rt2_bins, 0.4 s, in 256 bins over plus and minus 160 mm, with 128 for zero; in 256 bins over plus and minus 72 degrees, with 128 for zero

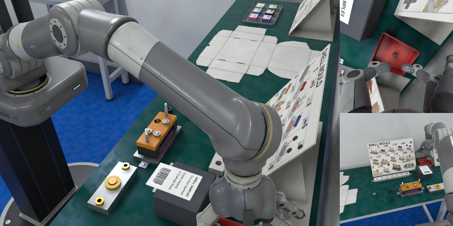R 801 -157 78, 6 3 -100, 87 48 6, 26, tips 0 -26 158, 30 124 157, 0 24 160, -30 122 160. Camera 870 -525 670, -40 68 -61, 88 47 -5

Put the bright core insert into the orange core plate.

0 69 123 157 128 129 123 211 128 128 128 128 128 128 128 128 128 128 128 128
